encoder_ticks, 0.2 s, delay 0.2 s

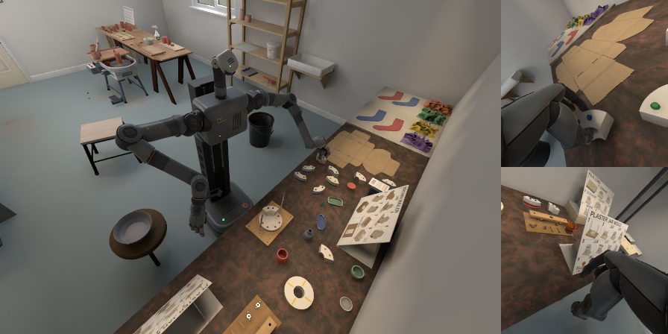R joints 48 107 -79 135 38 -63 112, 470 -411 941, 0 1 -100, 69 -72 0, 31, tips 17 14 123, 26 78 125, 6 43 75, -13 40 67. L joints 8 78 -44 88 38 -68 121, 432 633 778, 0 -1 -100, 4 -100 1, 14, tips 14 -25 123, 25 -67 124, 6 -44 65, -13 -41 58. Torso joints 679. Base. Camera 958 -566 1859, -52 46 -72, 63 77 4
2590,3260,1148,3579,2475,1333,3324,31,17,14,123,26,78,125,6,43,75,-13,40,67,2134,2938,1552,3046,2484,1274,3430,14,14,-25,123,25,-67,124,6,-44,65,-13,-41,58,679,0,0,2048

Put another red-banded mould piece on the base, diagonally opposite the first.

2590,3260,1148,3577,2475,1334,3324,31,17,14,123,27,79,125,6,43,75,-13,40,66,2136,2998,1589,3139,2512,1236,3400,0,20,-52,114,23,-43,115,6,-45,63,-13,-42,57,679,0,0,2048
